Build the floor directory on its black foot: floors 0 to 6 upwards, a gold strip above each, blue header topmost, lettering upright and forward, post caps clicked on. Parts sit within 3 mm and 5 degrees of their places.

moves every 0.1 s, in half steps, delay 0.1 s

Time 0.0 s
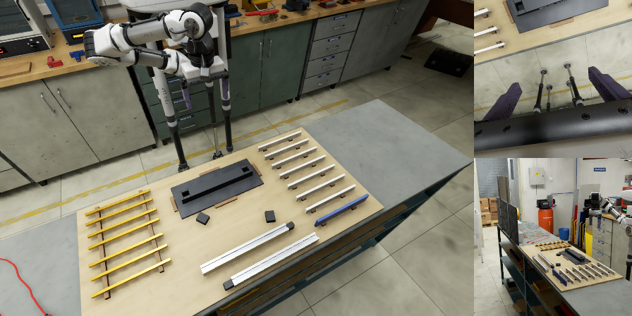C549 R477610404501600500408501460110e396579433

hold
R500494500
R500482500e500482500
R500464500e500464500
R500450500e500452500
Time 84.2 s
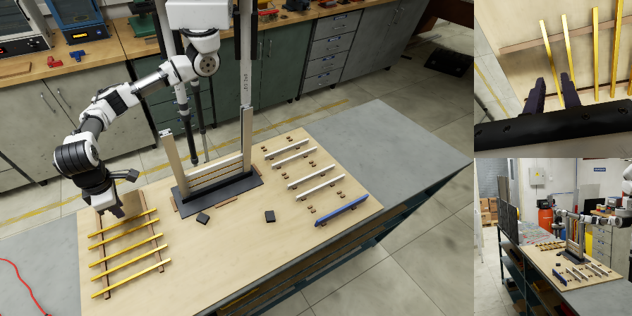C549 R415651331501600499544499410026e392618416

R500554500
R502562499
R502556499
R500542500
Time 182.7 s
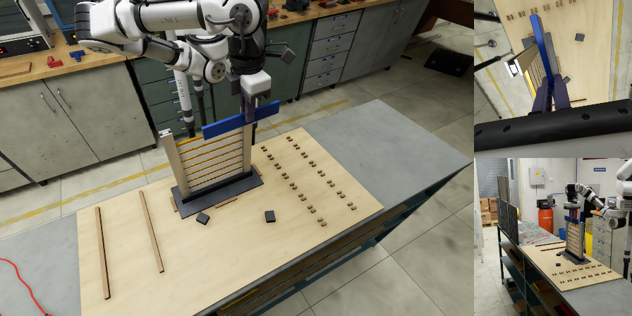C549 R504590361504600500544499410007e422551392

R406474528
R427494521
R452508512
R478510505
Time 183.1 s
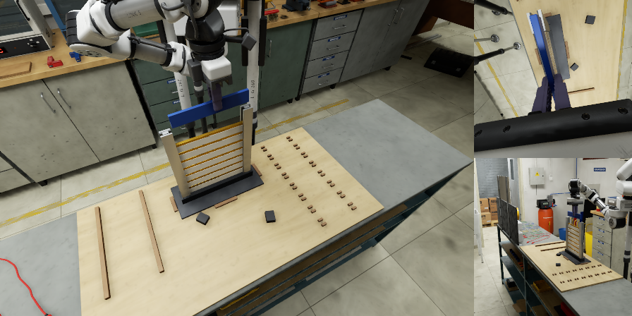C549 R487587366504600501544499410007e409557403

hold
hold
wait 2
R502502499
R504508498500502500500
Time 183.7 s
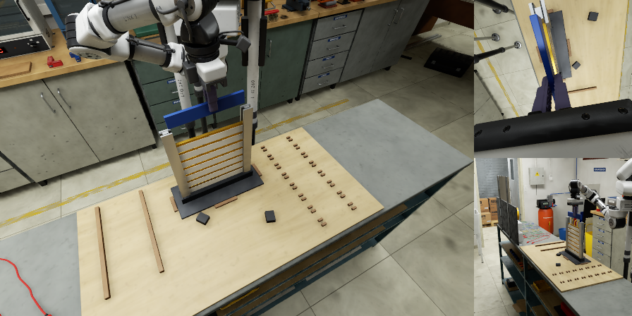C549 R485588366504600501544499410007e407559404

R502516499
R499518498
R495512498
R495508498
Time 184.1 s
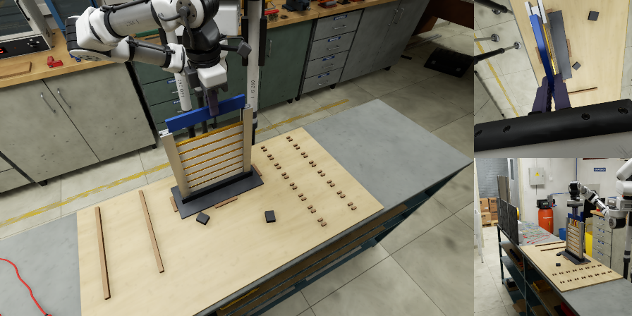C549 R485591366504600501543499410007e406561404

R497512499499500503500
R500524500497500504500
R503538501497500504500
R503546501497500504500
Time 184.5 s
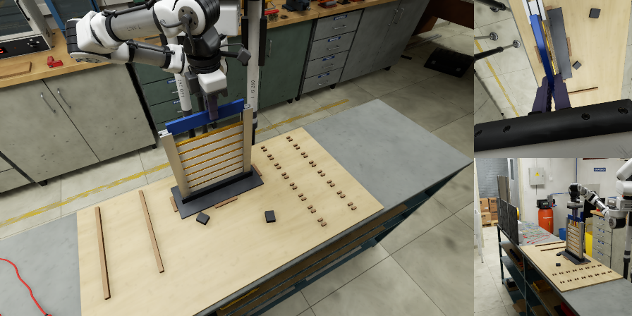C549 R485594366502600500543499410007e406562404

R503542501
R501532502501500502513
R500516500500500500500
R500506500
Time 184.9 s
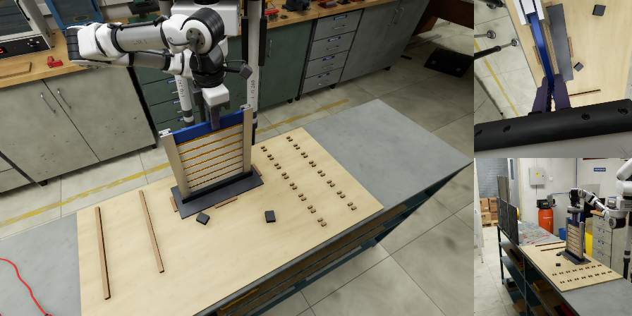C549 R485602366501600500543500410007e405565402

hold
hold
hold
hold
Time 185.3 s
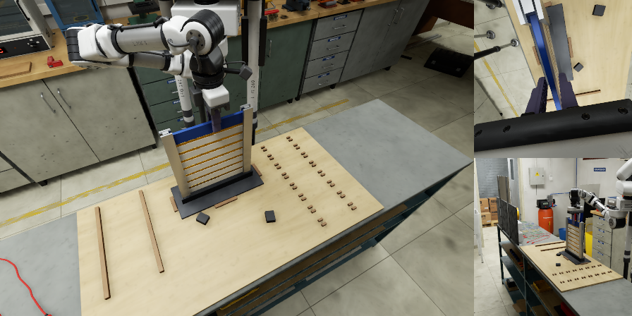C549 R485603366501600499543499410020e404566402

hold
R500484500
R503456501
R507432492502498499500
R508428473505494497500
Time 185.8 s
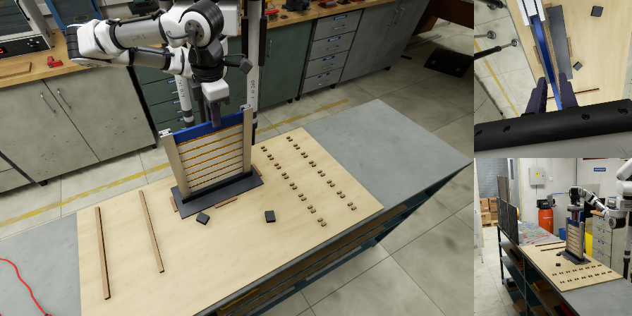C549 R486597366501600499544499410020e405564402

R508456448508488494500
R505508429510484490500
R499554423511480487522
R492582434513478486500
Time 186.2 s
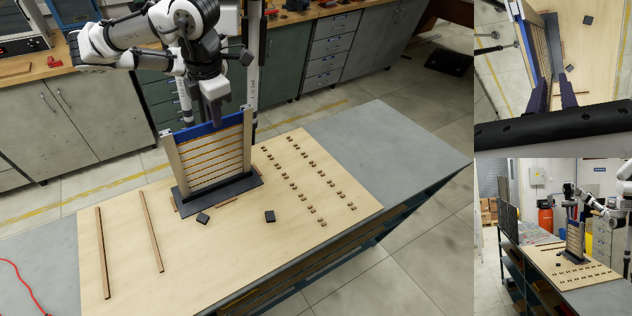C549 R487592355506600506552502414020e410565395

R485594447514476483500
R480598459514474483500
R477598465514474483500
R474600469517476484500
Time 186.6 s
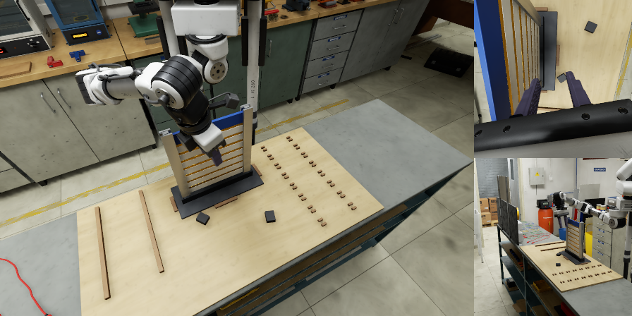C549 R484611344516597518566504425042e409584387

R473600471517476484500
R471600472515474485500
R471600475514474483500
R472600477514474483500
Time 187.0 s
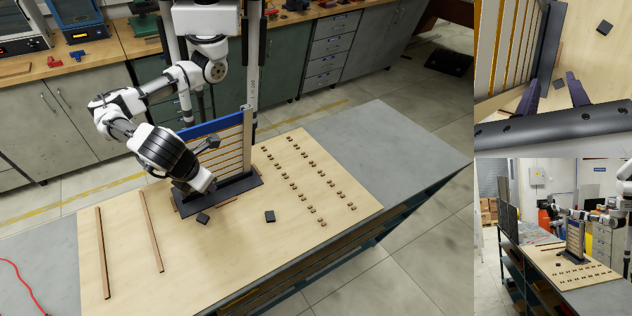C549 R478632338522592533579503439042e409603385

R473594478515476485500
R476584481514480488500
R482562487509486491500
R490530494503492496500
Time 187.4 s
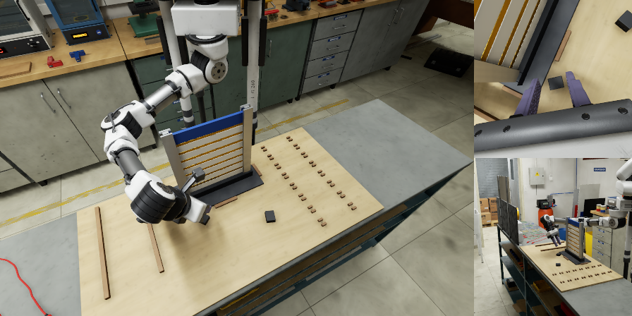C549 R473651334525585546588500452042e412617383

hold
hold
R500500500
R500512500
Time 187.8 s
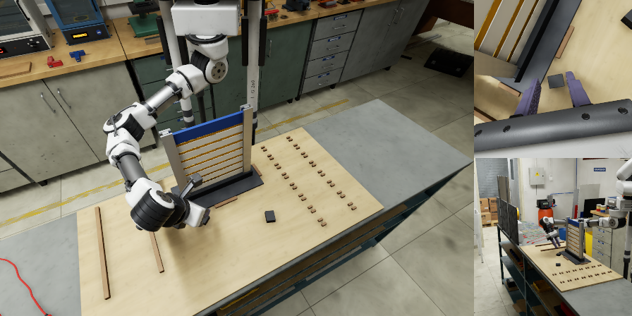C549 R472653333524585547589500455042e413619383

R500536500500502500500
R500556500
R500562500
R500554500
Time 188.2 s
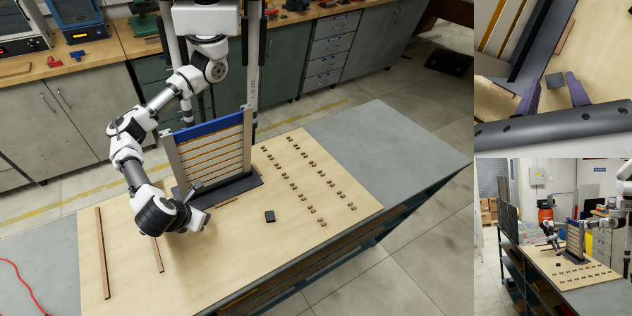C549 R472661333525585547589500454042e413623384

R500538500
R500522500500500500460
R500512500500500500460
R500504500500500500460
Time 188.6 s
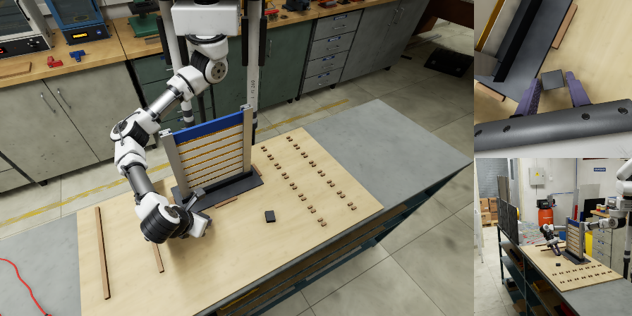C549 R472668333525585547589500454042e414627385

R500500500
R500500500500500500463
hold
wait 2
R500484500500502500500
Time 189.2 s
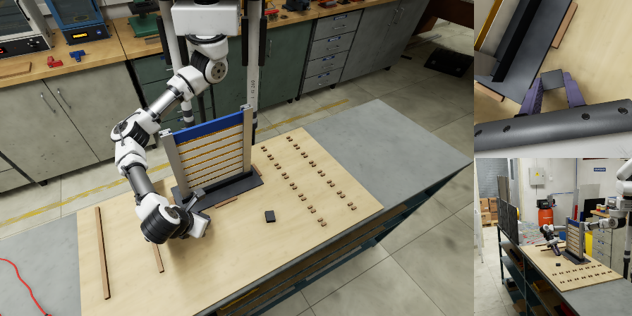C549 R472668333525585547589500454033e414627385

R500454500500504500500
R500420500498512501500
R501398502499524503500
R499388503502532504500
